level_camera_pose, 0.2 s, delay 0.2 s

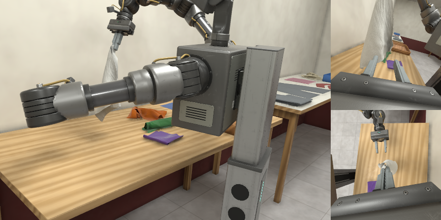R -210 123 1332, -22 88 -42, -89 0 46, 2. L -250 330 1201, 57 8 82, 82 0 -57, 44. Base. Camera 1346, 2 28 96, 100 -7 0
R447531583478588458411500546002 L437582550557508582582500443044 B500500500

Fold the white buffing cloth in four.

R447531583478588458411500546000 L440581552560507580580500440043
